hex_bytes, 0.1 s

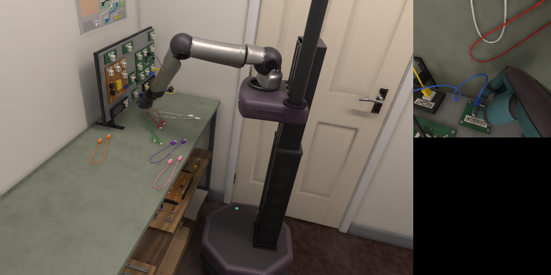R -309 727 1536, -60 3 80, 1 100 -3, 1, tips 15 34 125, 16 56 126, 6 45 63, -10 44 55, -22 42 50. Base. Camera 1667, 4 53 85, 100 -7 0

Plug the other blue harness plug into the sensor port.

7F77FC80D7C77FD82CFFF800800800800800800800800800800800800800800800800800800
